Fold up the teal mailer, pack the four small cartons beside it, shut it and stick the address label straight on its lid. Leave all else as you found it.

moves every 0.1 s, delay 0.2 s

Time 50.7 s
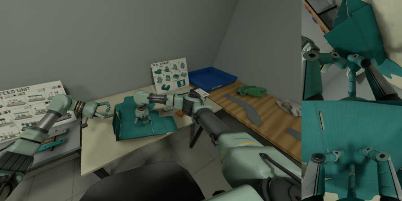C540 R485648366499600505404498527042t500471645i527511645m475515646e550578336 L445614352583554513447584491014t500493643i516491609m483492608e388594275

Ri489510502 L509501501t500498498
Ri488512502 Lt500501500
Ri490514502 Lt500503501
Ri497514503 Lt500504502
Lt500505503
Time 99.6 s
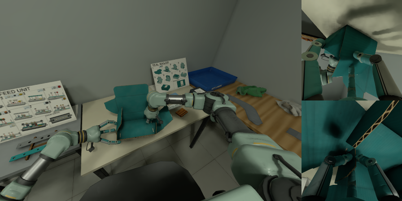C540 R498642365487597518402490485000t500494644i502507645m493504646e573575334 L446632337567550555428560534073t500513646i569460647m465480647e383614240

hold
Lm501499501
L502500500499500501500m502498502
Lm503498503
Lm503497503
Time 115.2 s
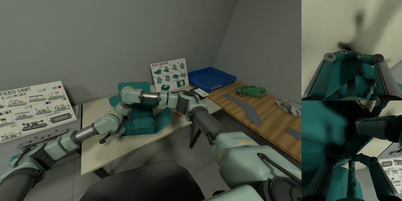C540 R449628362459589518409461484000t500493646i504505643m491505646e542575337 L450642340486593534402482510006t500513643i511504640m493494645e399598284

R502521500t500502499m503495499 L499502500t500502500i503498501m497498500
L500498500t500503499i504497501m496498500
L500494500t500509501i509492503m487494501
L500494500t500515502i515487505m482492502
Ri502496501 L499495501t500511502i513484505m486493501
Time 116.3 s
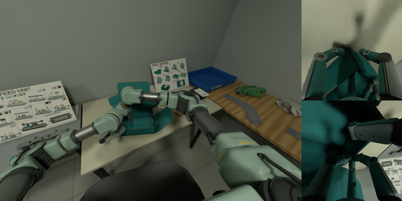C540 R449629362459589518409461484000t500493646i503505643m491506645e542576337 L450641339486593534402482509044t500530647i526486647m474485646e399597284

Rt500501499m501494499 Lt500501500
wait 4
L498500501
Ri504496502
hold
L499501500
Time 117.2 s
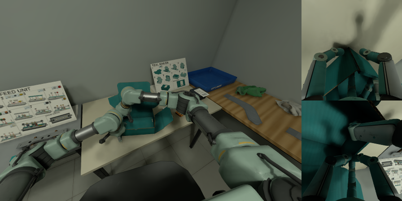C540 R449629362459589518409461484000t500493645i503505642m491506644e542576337 L450641339486593534402482509045t500531647i526485646m474485646e399597284

hold
hold
hold
hold
Rm501495500
hold
hold
hold
hold
Rm500495501
hold
Ri505496502
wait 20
Rt500502499
hold
hold
hold
hold
hold
hold
hold
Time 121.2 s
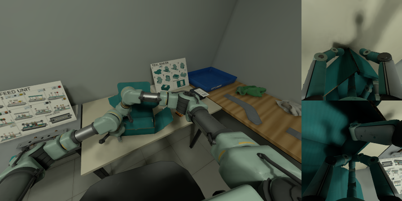C540 R449629362459589518409461484000t500493645i504505642m491506644e542576337 L449642339486593534402482509045t500531647i526485646m474485646e399597284

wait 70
R503521499
R503523499
R503524499
R503525499
Rt500501500m500494501
R503523499
R502518499
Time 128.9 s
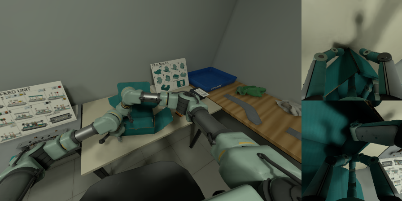C540 R449629362458589518409461484000t500493645i504505642m491507644e542576337 L449641340486593534402482509045t500531647i526485646m474485646e399597284

R501512499
R500505499
R500498498t500502499i504496502
R500494498
R500489498
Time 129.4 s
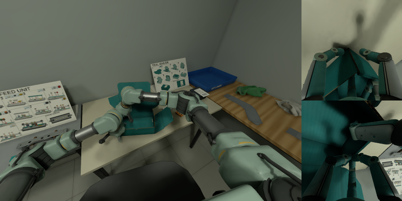C540 R450629361460590517409462484000t500492646i505504642m492505644e542575336 L450642339486593533402482510045t500531647i526485646m474485646e399597283

R500485498
R500482497
Ri501497500
R501492498t500501500i508501502m496501502
hold
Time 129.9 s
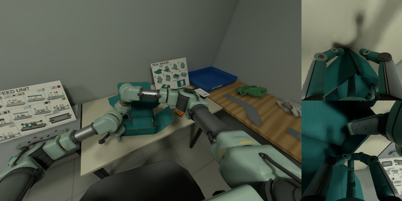C540 R450624360461591516408463485001t500492646i507503644m491502645e542571336 L450642338486593533402482510045t500531647i526485646m474485646e399597282

Rt500502500i507501502m496500501
Ri503502501m500500501
Rt500502500i501502501m502500500
Rt500499500i503504500m501502500 L501498499
Rt500510494i487494492m514494490
R501499499t500501500i499501500m503500499
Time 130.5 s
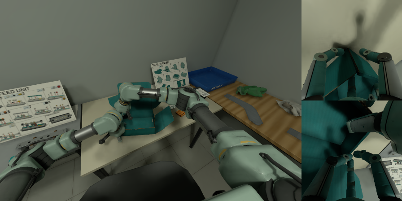C540 R450624360461591516408463485007t500494646i515506646m488503647e542571336 L450642338486593533402482509045t500531647i526485646m474485646e399597282

Ri500501502m502500501
Ri502502503m500500502
Ri499500501m502498500
Rt500501500i497499500m504498499
R501499499i496499500m504498499
Ri496499500m504498499
Ri496498500
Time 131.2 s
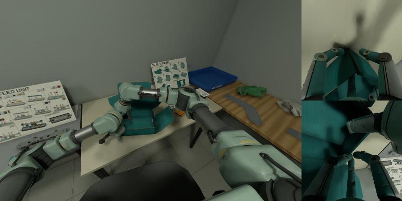C540 R450624360461591516408463485003t500494647i511505646m491504647e542571336 L450641338486593533402482509045t500531647i526485646m474485646e399597282

R509489498500499500500t500490500i505503500m493504499
R523471497501497499500t500482500i512507500m486508499
R540459494502493497500t500478499i519511499m479512499
R556460489503487494500t500476500i520512500m479512500
R567467485504482492500m486509500
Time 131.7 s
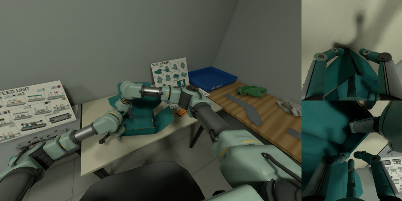C540 R455618360461591516408464482027t500478647i518510647m480510647e548567337 L450642338486593533402482510045t500531647i526485646m474485646e399597282

R572472482505479491500t500491500m493505500
R575474481505478491500
R575475481505479491500m500501500
R576478482504481494500 L500492499
R577482485504486498500 L500480499
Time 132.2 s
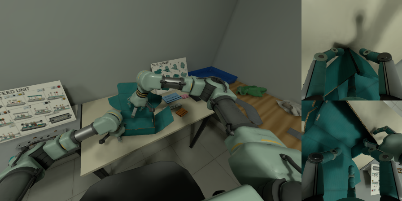C540 R482606354467594513413476457059t500462647i533519647m467518647e571557336 L450641338486593533402482510045t500531647i526485646m474485646e399597282

R579486488503491503500 L500463499500499500500
R581489491502495508500 L502446500500498500500
R582494494502498512500 L507442505498493498500
R582500496502500515500 L515451513494484494500e516453530
R580508498502501518500 L522467521490476491500e528463531
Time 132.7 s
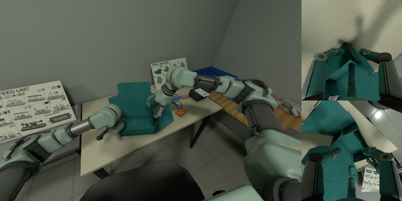C540 R513601350461591513421474445060t500462647i533519647m467519647e603558324 L450628339486593533402482507045t500531647i526485646m474485646e397585288

R578518500502502521500 L527481526488471489500e537474530
R576525501502503523500 L529490528488469488500
R574528502503503523500 L529494527488469488500
R564524503504503520500 L527496527488469489500
R543514503 L527496527488469488500
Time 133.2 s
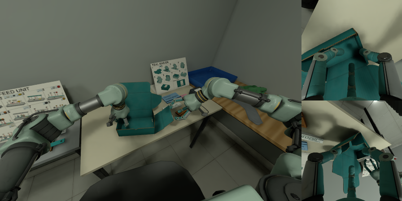C540 R542608351437577515430453446060t500462647i533519647m467519647e631562294 L460620348490598514404494473045t500531647i526485646m474485646e409573299

R522506502503502506500 L523497523490473490500
L516498515494482493500
hold
hold
L500498499
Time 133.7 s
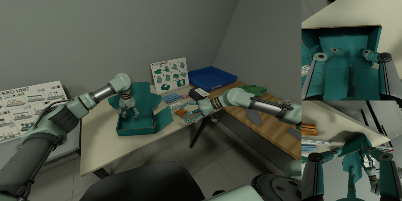C540 R553611352430569519434447446060t500462647i533519647m467519647e635560284 L468619356500600500417500444045t500531647i526485646m474485646e421569304

hold
hold
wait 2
R498498499 L498498498
R497498499
hold
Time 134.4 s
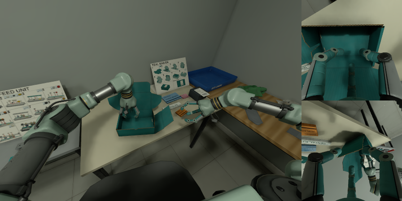C540 R553611352430569519434447446060t500462647i533519647m467519647e636560284 L469619357500600500417500444045t500531647i526485646m474485646e421569304

L499498498
hold
hold
L499518498
L499537499
L498554499500499500500
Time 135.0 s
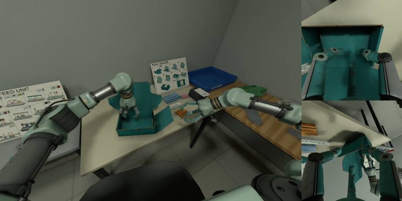C540 R553611352430569519434447446060t500462647i533519647m467519647e635560285 L468619357500600500417500444045t500531647i526485646m474485646e421569304

L498558499e512545491
L499554498e512540491
L499546498
L500535498
L499526498
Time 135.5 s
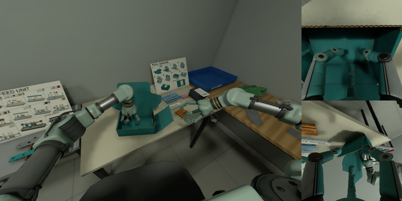C540 R552611352430569519434447446060t500462647i533519647m467519647e636560285 L468639357500600500418500443045t500531647i526485646m474485646e424584301

L499519498
L499514499
L499509499
Lt500499500
hold
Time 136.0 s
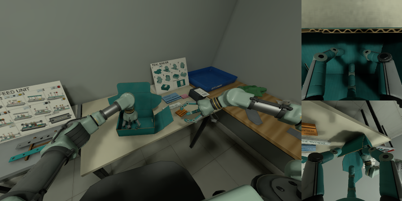C540 R552611352430569519434447446060t500462647i533519647m467519647e635560285 L468648357500600500418500443045t500531646i526485646m474485646e426589300

Lt500497499i497502499m503502499
Lt500492498i491505497m509505497
R499499500 Lt500487496i485508494m515509494
Rt500510500i511506500m499501500 Lt500484495i481510492m519511492
Rt500516502i521512501 Lt500504502i507496503m492496503
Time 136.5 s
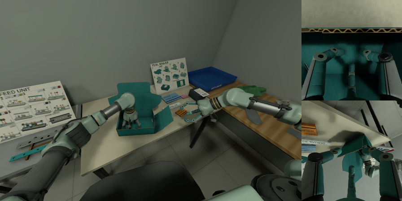C540 R552612353430569519434447446060t500462647i533519647m467519647e635560286 L468648358499600500418499443037t500529645i522488644m479487645e426589301

Rt500516501 Lt500511505
Rt500516499i514508500 Lt500515506
Ri510506500 Lt500515506i511494504m489493504
Ri509505500 Lt500515505i510494504m491494504
Ri508504500 Lt500516505i509494504m491494503
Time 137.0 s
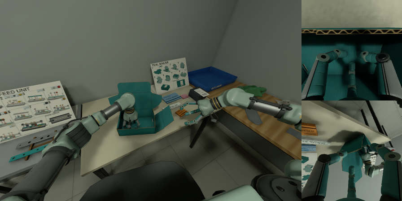C540 R552612352430569519434447446063t500483647i554531648m466519647e635560285 L468648358499600501418500443031t500523644i521489644m479489644e426589300

Ri507504499 Lt500516504i509494503m492494503
Ri507504499 Lt500515504i509494503m492494503
Ri507504499 Lt500515503m493495502
Ri505503499 Li508495503
Lt500513503
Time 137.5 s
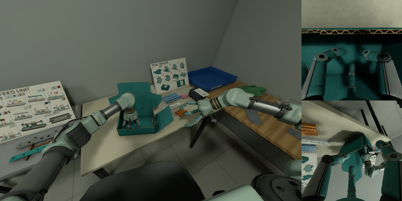C540 R552612352430569519434447446069t500486646i566538647m466519647e635560286 L468648358500600501418500443043t500529647i526485646m474485647e426589301

hold
hold
R502517501 Lt500509502m496498501
R505535503500499501500 Lm497498501
R507550504 Lt500508502m498499501
R506555504500499502500 Lt500507502i507496502
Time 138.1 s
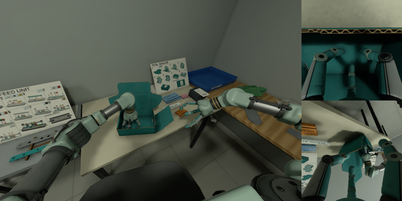C540 R552612353430569519434447446072t500486646i569540647m466519647e635560286 L468648358500600501418500443049t500533647i526485647m471483647e426589301

R497555502500499503500 Lm499500501
R485552500500500505500 Lt500506502m500500501
R468538497501501506500 Lt500505502m500501501
R454523496502503508500e487524515
R445508494504504509500e487519515 Lt500504501m501501500
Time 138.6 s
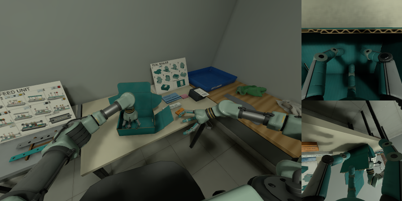C540 R552635354426565517438444445072t500486646i569540647m466519647e631571290 L468648358500600501418500443049t500533647i527485647m471483647e426589301

R442498494504505509500 Lt500503501m501502500
R445491494504505509500 Li505497502m502502500
R450488495504505508500 Lt500502501m502503500
R456486496504505507500 Lt500501500i505497501m503503499
R461485495503505507500
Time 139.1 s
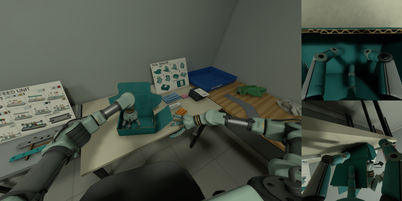C540 R532637352420556524441439446072t500486646i569540646m466519647e626577296 L468647358500600501418500443049t500533648i527484647m471483647e426589301

R466486495503505507500 Lt500500499m503504499
R470488495503504507500 Li504498502m503503500
R472491495503504505500m499501499 Lt500499501
R474494496502504503500m499502499
R476497497501503500500m498503500 Lt500498501
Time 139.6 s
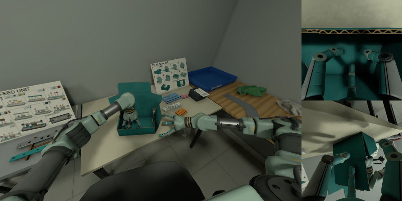C540 R518633351418547532444436447072t500486646i569540646m466519647e623580300 L468648358500600501418501443048t500533646i528484646m473485646e426589301

R479499498501503497500m499504501 Li503499502
R481500499500502493500 Lt500498500
R483500499499502490500m499503502 Li503500502
R486500499499502484500m499503502
R489501499499502480500m499502503 Lt500497500i502501502
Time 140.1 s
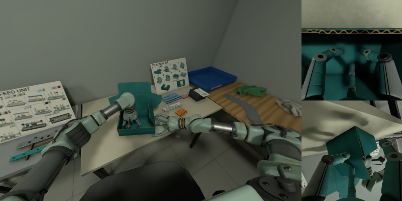C540 R510632350420548535440438449073t500486646i569540646m466520646e618590300 L468648358500600500418500443046t500532647i527483647m475486647e426589301

R493500500499502483500m501501502 Lm500500499
R496501500499501489500m503499500
Rm506496498 Lt500497499i502502501m499499500
Rt500500501m507494497
Rm506494496 Lt500496499i501503501
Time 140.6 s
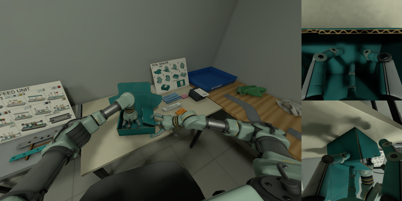C540 R507632350431562537429450451074t500486646i569540646m464522648e613591305 L468648358500600500418500443045t500531647i527483647m475486646e426589301

Rt500501501m506493496 L499508497m499499500
R499499500500500500500m507493496 L499499499500500500500
Rm506495498 Li502503501
Lm499498501
Rt500500499m498503503 Lt500501500i502502501m500499500
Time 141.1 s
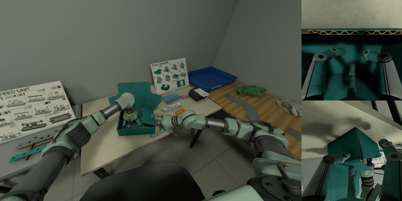C540 R507632350431563537428450451071t500487647i569540646m467517644e613591305 L468648358501600500418500443043t500528646i526484647m474486646e426588301

Rt500500498m498505504 Lt500502500
R499502497499500497500t500500497m499506504 L499501498
R497504496498501488500t500500499m499507503 L499505497
R496506496497502480500t500500501m500506502 L499509496500500501500t500501500i502499501
R494505497497503475500m501504500 L498509496i502498501
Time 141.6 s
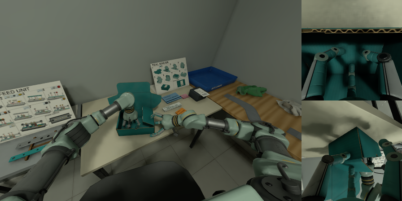C540 R507632350432563537428451451073t500487645i569540646m465520647e613591305 L468648357501600500418501443043t500529646i526487647m474485646e426589300

R494505498497503473500t500500501m504500498 Li502497501
R494504499497503472500m506496497 Lt500501501m500500501
R495505499497504472500m507493496 Li503497502m500501501
R495506500497505472500m508490496 Lt500502501i503497502
R496507500497505473500m510489496 Li503496502
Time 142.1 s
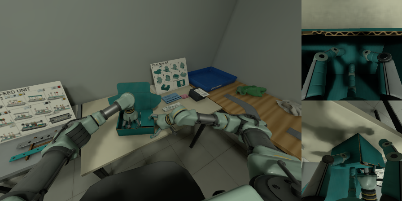C540 R506634350456582537414474456074t500487647i569540646m464523647e599589318 L468648358500600501418501443043t500529646i526487646m474484646e426589301

R497508500497505474500m510490498 Lt500503501
R497509500497505475500m509494501
R498511500498505478500m507498503 Li503495502m500502501
R498513500498504481500m506503503
R500514500499503485500t500501499m501507503 Lt500504501
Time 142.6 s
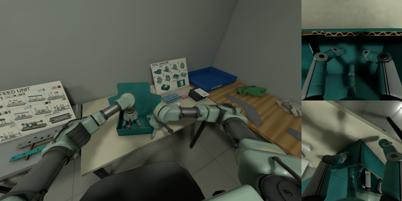C540 R505637350488592537407503463069t500486647i569540646m469515645e580584330 L468648358500600501418501443043t500529646i526487646m474484646e426589301

R500512500499502489500m496509502 Lt500504502i504494503
R501509500m491507500 Lm501503501
R501505500499501496500m496496497 Lt500504502i504493503
Rt500499501m494491497 Lt500505502
R501502500i501501500m494485496
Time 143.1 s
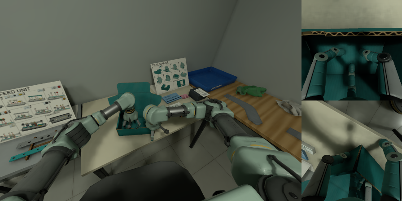C540 R505641350504593536408518466075t500487646i569540646m466527649e572583332 L468648358500600501418501443043t500529647i526487646m474484647e426589301

Rm498483495 Li504492502
Ri502502500m503484496 Li505492502
Ri502503500m510489498 Lt500506501i505491502
Ri503503500m514497502
Ri503504499m516507503 Lm500503500
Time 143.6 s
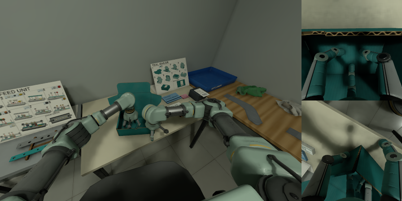C540 R505641350505593535408518466074t500486647i569540647m460512644e572582332 L469648358500600501418501443043t500529647i526486647m474484647e426589301

Rm517509503 Lt500505501
Ri502503497m512513502 Lm500503500
Ri506506494m504512501
Rm494507499 Li504492502
Ri506504494m487496497
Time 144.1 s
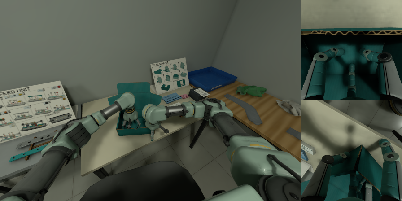C540 R505641350505593535408518466070t500486647i570541647m476525649e572582332 L468648358500600501418501443045t500531647i526485646m474485647e426589301

Ri502500498m483490497 Lm499503500
Ri497495502m484490496
Ri494492506m495486498
Rm511489502
Rm516492503
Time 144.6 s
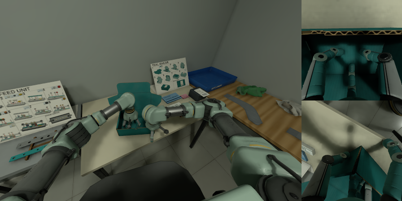C540 R506642350505593535408518466082t500486647i574544643m458522645e572583332 L468648358500600501417501443045t500530646i526484646m474485646e426589301

Ri495495503m515496502 Lt500504502
Ri497498502m508498500 L499509497500499501500i504494503
Ri498499501m502498500
Ri499499501m500498500
Ri500499500m499497500 Li504495502
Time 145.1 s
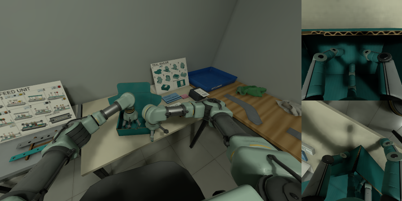C540 R505641350505593535408518466073t500486647i572541646m466516649e572582333 L468648358500600500418500443044t500530647i526484647m474487646e427589301

Ri501499500 Lm499499500
Ri502499499m499497500 Lt500504501
Ri503500499m498497500 L499509497i504496502m500498501
Ri504500499
Ri504500499m497497500
Ri505500498 Li504497503m500497501
Rm497497500
Rt500504500i495499501m507501498
R498501499t500506500i493498501 Lm499497500
R495501499i492497501 Lm499497500
R494501499t500500499i493497501m503499499 Li504497502
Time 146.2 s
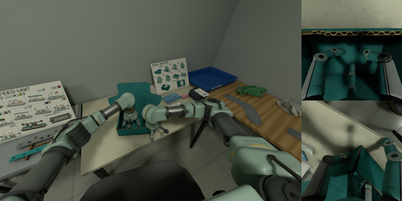C540 R505642350505593535408518466074t500487647i573541645m466517648e572582332 L468648358500600501418501443045t500531647i526484647m474486647e426589301

Ri494497500m502499499 Lm499498501
Ri495497500
Ri495497501 Lt500503501
Ri495497501m501500500
Ri495497500
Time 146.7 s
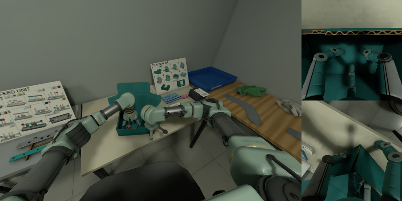C540 R504642350506593536408519466066t500485648i562535646m468518647e570583333 L468648358500600501418500443046t500531647i526485647m474484647e426589301

Lt500502501
Ri496498500 Li504497502
Ri496498500
R498500500i495498500 Lm500499500
Ri496498500 Li504498502
R499500500i496498500
R500499500i496497500
